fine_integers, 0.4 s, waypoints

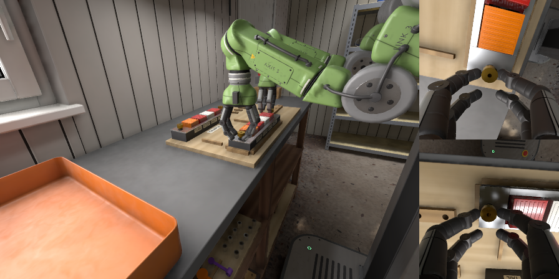R 403 -144 931, 0 0 -100, -8 100 0, 23, tips 18 -20 146, 18 19 147, -18 18 147, -18 -19 147. L 385 163 930, 0 0 -100, -98 -18 0, 22, tips 18 19 147, 18 -19 146, -18 -19 146, -18 19 146. Base. Camera 156 652 1152, 52 -75 -40, -83 -55 -6
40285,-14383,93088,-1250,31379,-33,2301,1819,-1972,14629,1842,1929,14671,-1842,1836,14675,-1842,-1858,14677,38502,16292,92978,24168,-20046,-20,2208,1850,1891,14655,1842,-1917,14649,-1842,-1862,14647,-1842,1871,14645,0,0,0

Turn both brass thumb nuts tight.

40354,-14687,93036,829,31415,-30,480,1814,-938,14309,1842,283,14062,-1842,235,14068,-1842,-262,14071,38709,16290,92990,22779,-21596,-33,471,1852,718,14201,1842,-310,14046,-1842,-263,14039,-1842,273,14037,-2,7,3
